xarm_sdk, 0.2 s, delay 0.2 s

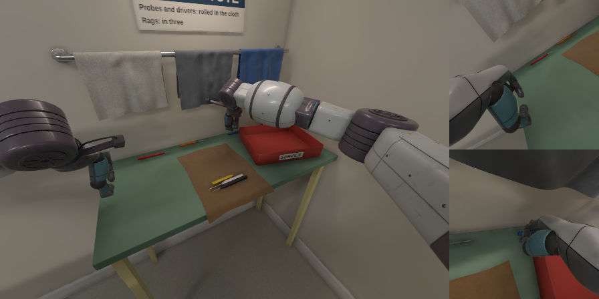R 969 -278 42, -8 5 -100, 83 -55 -9, 0, tips 44 95 117, 40 136 150, 7 50 80. L 682 182 96, 1 0 -100, -98 -20 -1, 10, tips 24 -37 133, 26 -80 135, 9 -54 93. Base. Head -17 33. Camera 267 -26 437, 80 -25 -54, -29 -96 0
right.set_servo_cartesian([969.1, -278.0, 42.2, -174.8, 0.0, 56.4])
right.set_gripper_position(0)
right.move_thumb(44.1, 95.4, 117.3)
right.move_index(40.2, 136.3, 149.5)
right.move_middle(7.2, 50.3, 80.1)
left.set_servo_cartesian([682.5, 181.9, 96.0, -179.4, -0.2, -78.6])
left.set_gripper_position(68)
left.move_thumb(24.0, -36.8, 133.4)
left.move_index(26.2, -79.6, 135.4)
left.move_middle(8.8, -53.9, 92.7)
base.move(0.0, 0.0, 0.0)
head.move(-17.0, 33.0)

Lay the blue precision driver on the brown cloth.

right.set_servo_cartesian([969.7, -278.9, 31.4, -174.9, 0.0, 56.4])
right.move_thumb(44.7, 95.3, 118.0)
right.move_index(40.2, 135.6, 149.8)
right.move_middle(7.2, 50.4, 80.1)
left.set_servo_cartesian([682.4, 181.9, 96.0, -179.5, -0.2, -78.6])
left.move_thumb(23.9, -36.9, 133.3)
left.move_index(26.2, -79.7, 135.3)
left.move_middle(8.8, -53.9, 92.8)
base.move(-0.1, -0.2, 0.0)
